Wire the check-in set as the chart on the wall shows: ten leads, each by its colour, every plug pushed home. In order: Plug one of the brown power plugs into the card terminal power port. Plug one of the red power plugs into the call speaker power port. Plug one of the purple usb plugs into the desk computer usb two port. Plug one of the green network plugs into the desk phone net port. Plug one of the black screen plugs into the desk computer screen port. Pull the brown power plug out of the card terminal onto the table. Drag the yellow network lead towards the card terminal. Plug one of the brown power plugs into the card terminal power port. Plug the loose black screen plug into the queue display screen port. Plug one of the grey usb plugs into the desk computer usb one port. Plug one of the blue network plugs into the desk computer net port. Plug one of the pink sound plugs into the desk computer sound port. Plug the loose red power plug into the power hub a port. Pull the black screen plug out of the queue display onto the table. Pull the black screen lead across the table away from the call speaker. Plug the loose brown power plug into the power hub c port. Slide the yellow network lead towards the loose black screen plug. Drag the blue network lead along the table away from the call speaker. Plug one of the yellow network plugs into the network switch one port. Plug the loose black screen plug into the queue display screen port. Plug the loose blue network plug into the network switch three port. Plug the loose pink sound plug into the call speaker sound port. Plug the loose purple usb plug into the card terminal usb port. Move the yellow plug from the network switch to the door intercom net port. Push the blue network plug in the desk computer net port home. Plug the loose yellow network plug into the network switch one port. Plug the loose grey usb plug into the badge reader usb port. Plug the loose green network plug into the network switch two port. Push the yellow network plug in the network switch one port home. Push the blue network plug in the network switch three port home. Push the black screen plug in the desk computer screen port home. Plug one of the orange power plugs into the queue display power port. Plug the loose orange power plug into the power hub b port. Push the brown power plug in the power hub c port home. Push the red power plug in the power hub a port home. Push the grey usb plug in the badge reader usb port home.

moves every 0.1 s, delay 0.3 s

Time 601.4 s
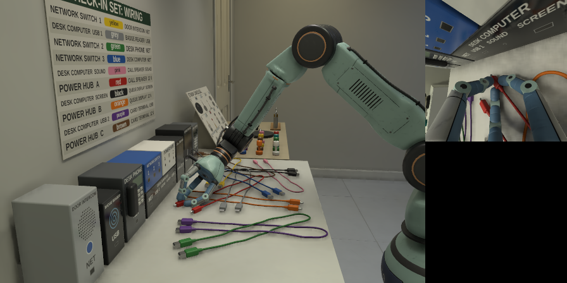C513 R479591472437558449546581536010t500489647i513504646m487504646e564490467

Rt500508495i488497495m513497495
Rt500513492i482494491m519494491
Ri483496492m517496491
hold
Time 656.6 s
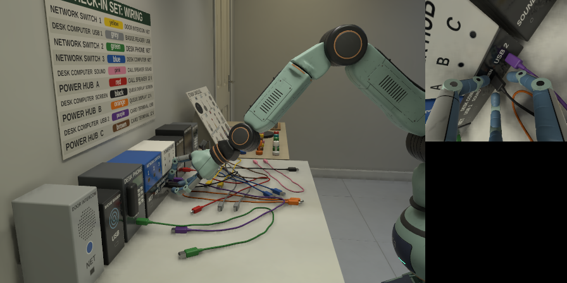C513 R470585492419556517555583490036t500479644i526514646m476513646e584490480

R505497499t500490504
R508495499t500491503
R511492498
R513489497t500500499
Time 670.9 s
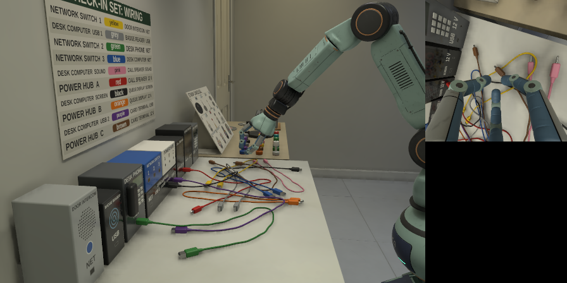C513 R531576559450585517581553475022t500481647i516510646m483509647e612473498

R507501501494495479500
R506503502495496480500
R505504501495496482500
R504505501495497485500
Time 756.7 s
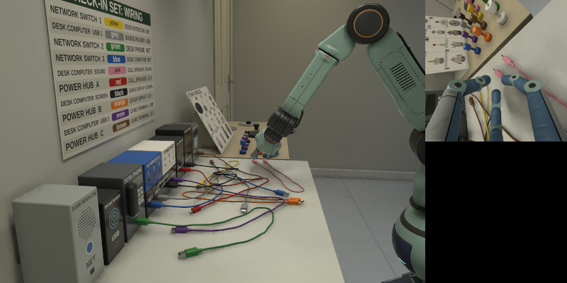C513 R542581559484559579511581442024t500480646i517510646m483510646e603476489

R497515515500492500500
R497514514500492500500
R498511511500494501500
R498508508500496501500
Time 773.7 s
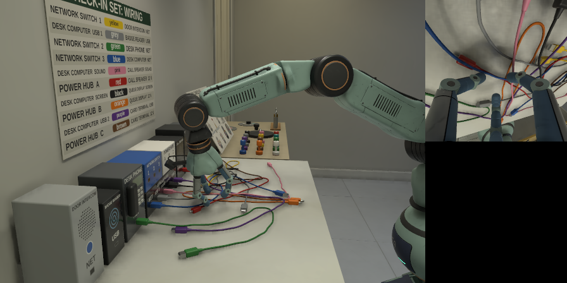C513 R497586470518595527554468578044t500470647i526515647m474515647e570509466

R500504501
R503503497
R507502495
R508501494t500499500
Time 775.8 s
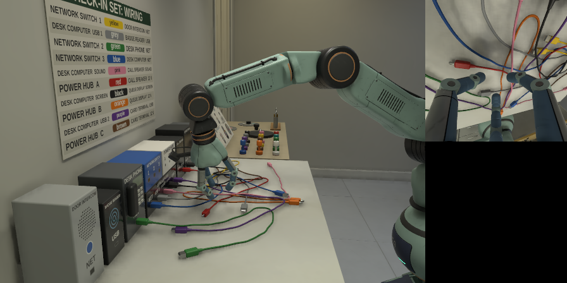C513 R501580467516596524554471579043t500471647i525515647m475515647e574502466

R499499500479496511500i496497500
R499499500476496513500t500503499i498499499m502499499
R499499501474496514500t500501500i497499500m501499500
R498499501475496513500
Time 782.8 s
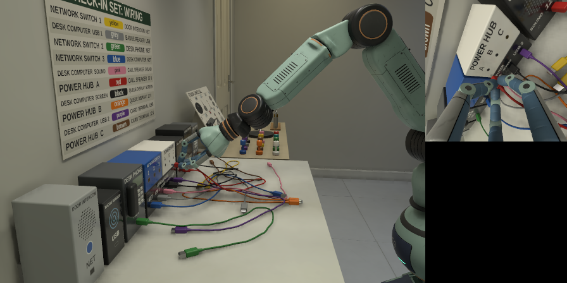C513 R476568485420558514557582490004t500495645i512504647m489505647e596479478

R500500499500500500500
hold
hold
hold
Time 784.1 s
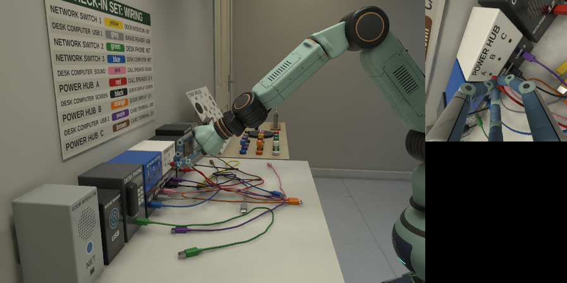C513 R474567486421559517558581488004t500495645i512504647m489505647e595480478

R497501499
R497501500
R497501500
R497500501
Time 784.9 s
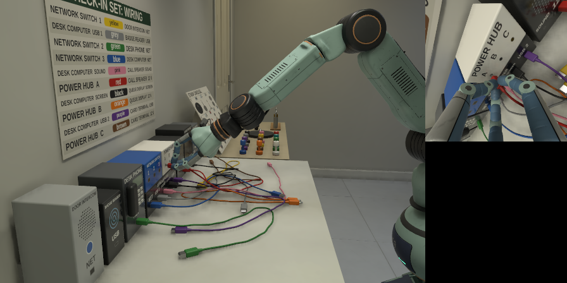C513 R472568486421559517558581488004t500496645i512504647m489505647e593481477

hold
R497501500
R496501501
R495501501
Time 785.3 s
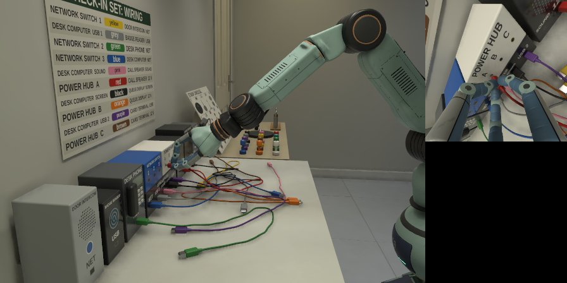C513 R472568486421559517558581488004t500496645i512504647m489505647e593481477

R495501501
R494501501
R494501501
hold
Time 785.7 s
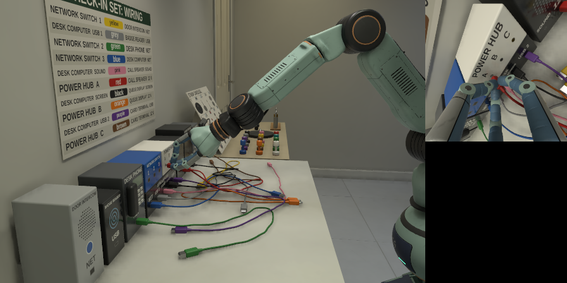C513 R471568486421559517558581488004t500496644i512505647m489505647e592482478

hold
R494501501t500508496i478489486m522489486
R492501501t500512493i472486480m528486480
R492501502t500512493i472486479m529485479
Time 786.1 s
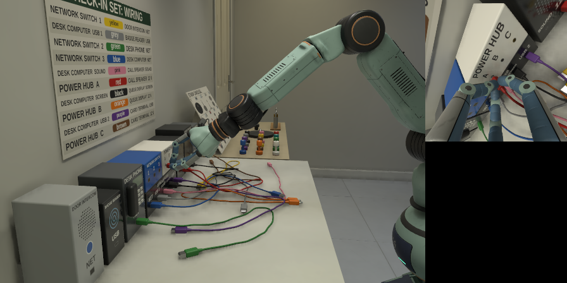C513 R471568486421559517558581488003t500497644i512505647m489505647e592482477

R491502502i471485478m529485478
R491502502t500510494
R491502502t500512492i473486480m527486480
hold
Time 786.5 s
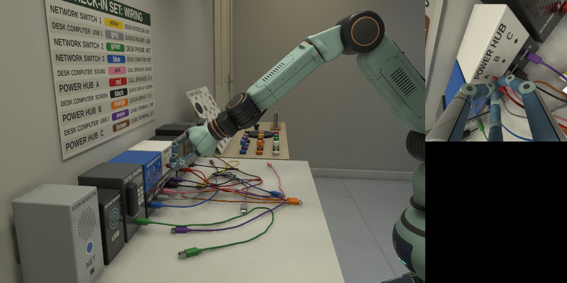C513 R470567486421559517558581488000t500500642i512505646m489504647e591483478

R494503501
R499503500m527489481
R502504499t500510493m527492482
Rm527490481
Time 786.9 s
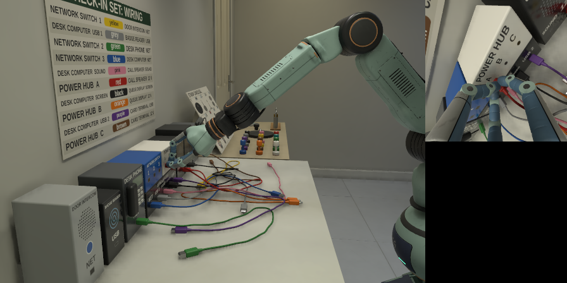C513 R469567487421559517558581488000t500501641i511504646m489500645e591483478

R501503499
Ri474489482
hold
R500500500500500500500
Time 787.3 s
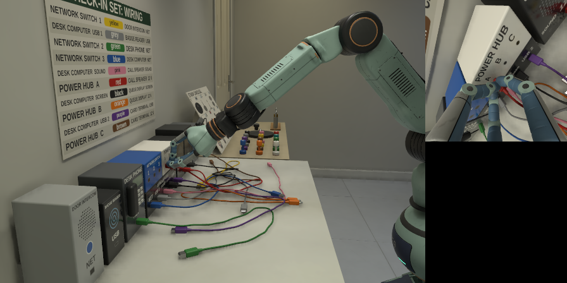C513 R469567487421559517557581488000t500501642i511501645m490500645e591483478

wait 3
R500500500
hold
hold
Ri475490482m526491481
Rm525490481
R500501500t500506495i479492486m521492485
R500502499t500492500i493500494m507500494
R500503499t500478504i508509501m492509501
Rt500476505i513511502m487511502
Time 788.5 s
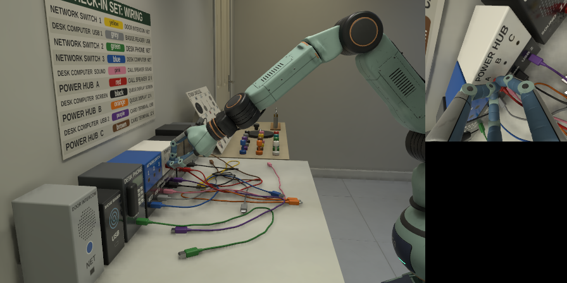C513 R469567487421559517557581488000t500501641i510501645m490500646e591483478

Ri512511503m488511503
Ri507507502m493507502
Rt500493503i501503501m499504501
Ri499501500m501502500
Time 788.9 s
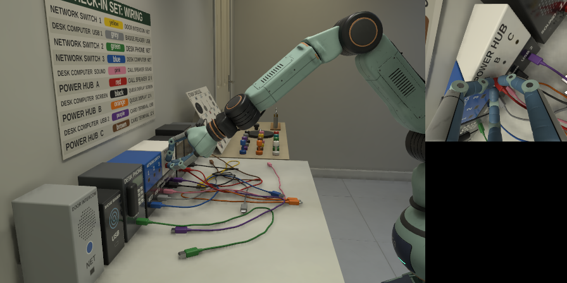C513 R469568486421559517558581488024t500481644i519509646m481508646e591483478

R500499500t500493504
Rt500492504i499499500
R501499500t500492503i499499500
R503499500m501499500
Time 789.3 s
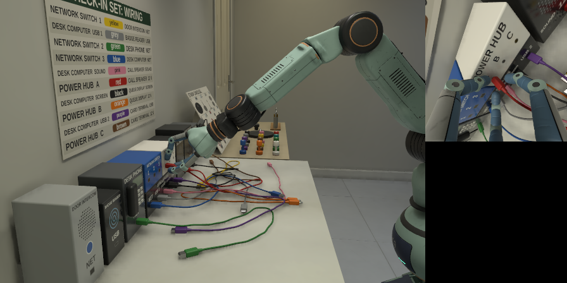C513 R470568486421559517558581488032t500480645i522513647m478513647e591483478

R506497500t500492503
R508495499t500494502
R511492498t500498501
R514488498t500504499
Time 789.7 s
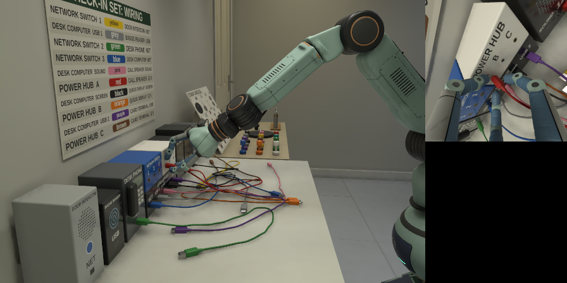C513 R471568486421559517557581488034t500475647i521512647m479512647e593481477

R516487500499498499500t500505498
R519489503497495498500
R518493506497493497500
R513497507497494496500
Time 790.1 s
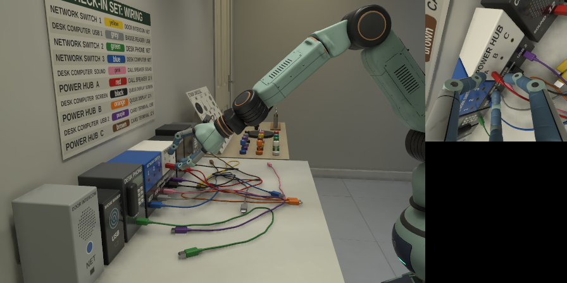C513 R476563485421559516557581488034t500473648i521512647m479512647e599477478

R508499506497494497500
R506499505498495497500
R509501507499496496500
R509502508498495495500
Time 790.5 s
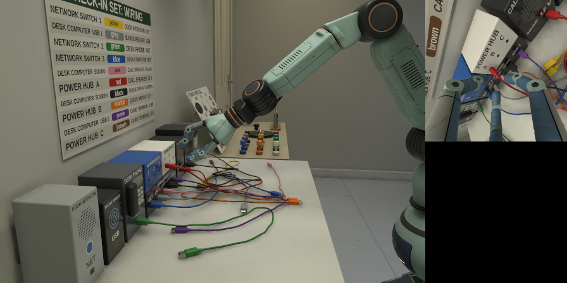C513 R483561487422562507562578490033t500476647i521512647m479512647e604474480

R512502512497492492500
R518504520497488486500
R522506525497487481500
R521509527499488477500
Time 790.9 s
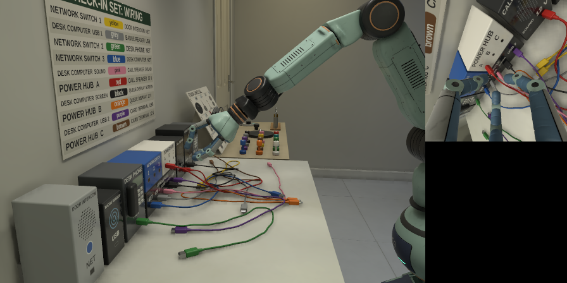C513 R486561490426567498567574493033t500476647i521512647m479512647e606473482

R518510526502489475500
R515511524505490474500
R512511520507493476500
R508510517508495479500
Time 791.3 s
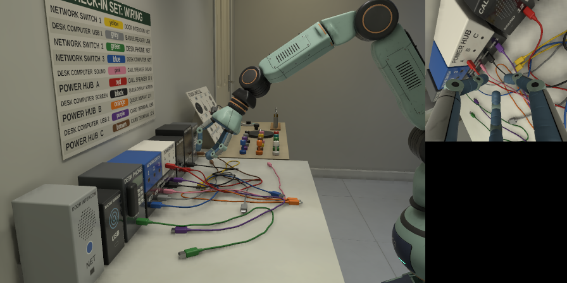C513 R496564500450585485586551505033t500476647i521512647m479512647e602476487

R505509512508497481500
R503509509508498484500
R501508507507499488500
R499508506505499491500
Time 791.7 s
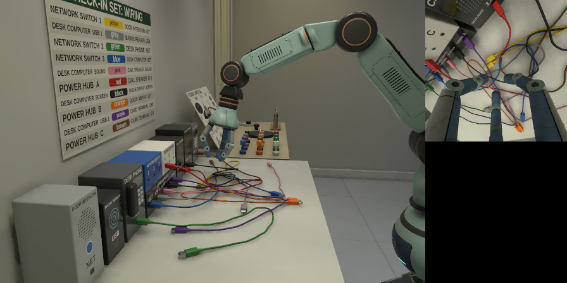C513 R502569509482598491597519518033t500476647i521512647m479512647e592484490

R498506503503499495500
hold
hold
R500500500
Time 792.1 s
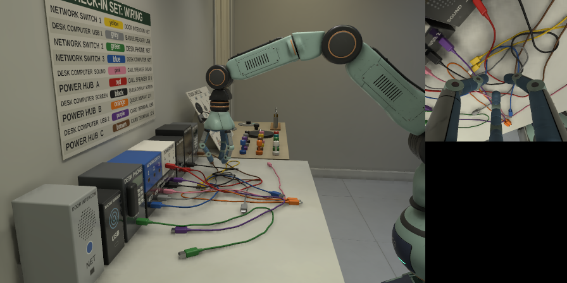C513 R503573512499600500598501520033t500476647i521512647m479512647e585490491

Rt500499500i501501500m499501500
R499497502498500502500
R499491504495500505500
R500490507490499509500
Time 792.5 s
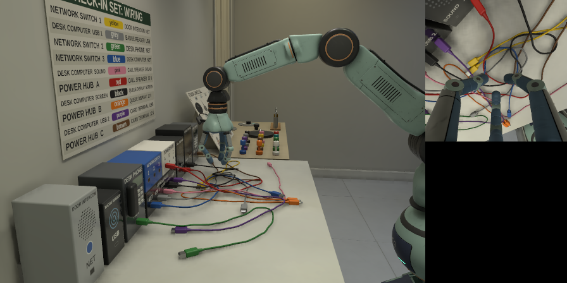C513 R503573512500600500598500520033t500476647i521512647m479512647e585490491

R500492510486499513500
R498495514484500517500
R497498518484502521500
R497500520486505523500
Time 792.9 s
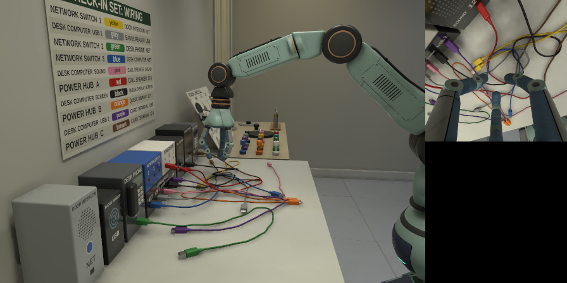C513 R502569515487598487597516520035t500475647i522513647m478513647e590487494

R497502521490508523500
R495504521493510523500
R494506521496512522500
R494507521500513519500
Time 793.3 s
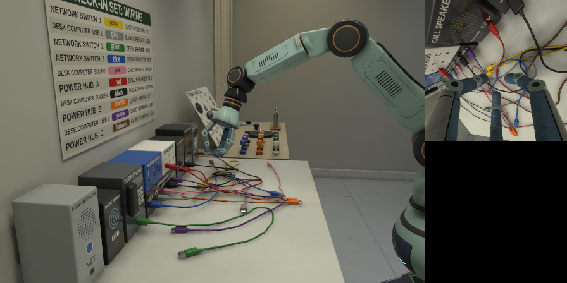C513 R500569522456585470587549508035t500475647i522513647m478513647e597483500

R494507520504514516500
R493509519506514513500
R492510518507514510500
R490511517508514507500
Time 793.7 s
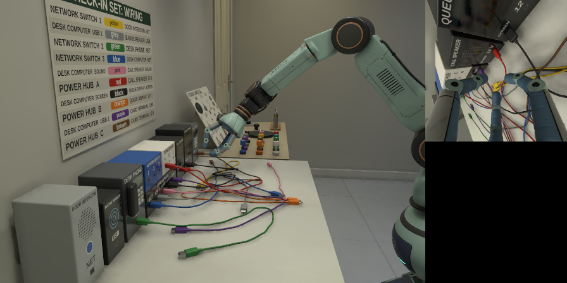C513 R496571532429567480569572494035t500475647i522513647m478513647e600481501

R490510515508512504500
R491509511507510502500
R491508509506508500500
R490509507505506500500
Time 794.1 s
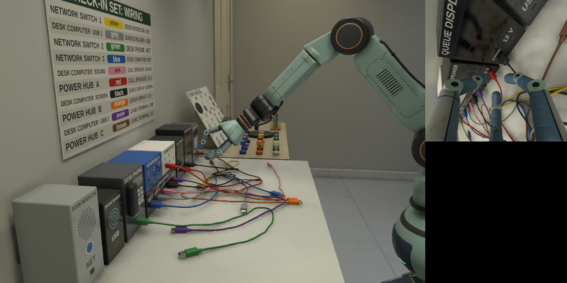C513 R492575541420560504559580489035t500475647i522513647m478513647e598482501

R489509506503504500500
R491506504
R496502501501501500500
hold
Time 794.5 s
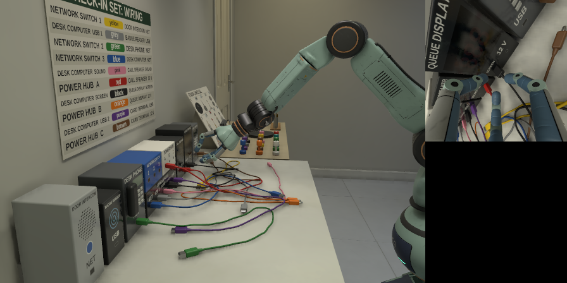C513 R488579544421559514558581489035t500475647i522513647m478513647e594485501

hold
hold
hold
hold
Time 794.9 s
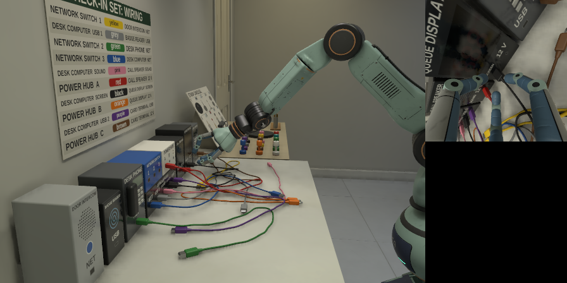C513 R487579544421559515558581490035t500475647i522513647m478513647e593486501

R500499501
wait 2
R495507501500500502500
R490514501500500504500
R489515502501500504500
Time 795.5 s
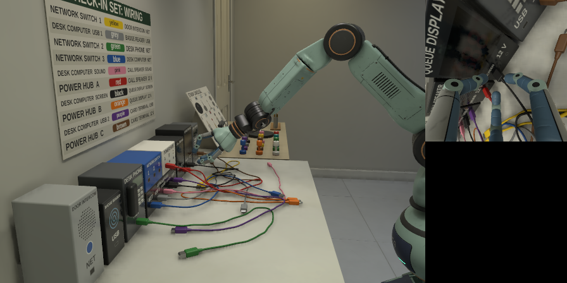C513 R487579545421559515558581490035t500475647i522513647m478513647e593486501

R490511502501500504500
R493508501
R494505501
R496503501
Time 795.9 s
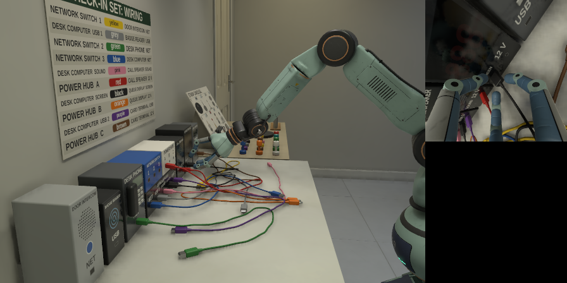C513 R483585545418554515554584490035t500475647i522513647m478513647e589491503

R497501501
R498501500
Rt500496501
hold
